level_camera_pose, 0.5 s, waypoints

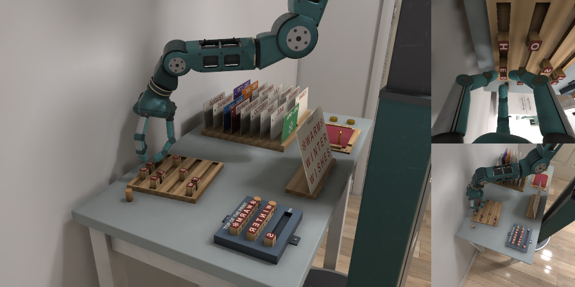R -168 413 820, -15 91 -38, 64 -20 -74, 24, tips 0 -20 152, 18 10 152, -17 10 152. Base. Camera 472, -1 43 90, 100 1 0
R458603455485591462564480426024t500500500i500500500m500500500 B500500500

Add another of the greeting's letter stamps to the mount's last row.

R458608455485591462564480426024t500499500m499500500
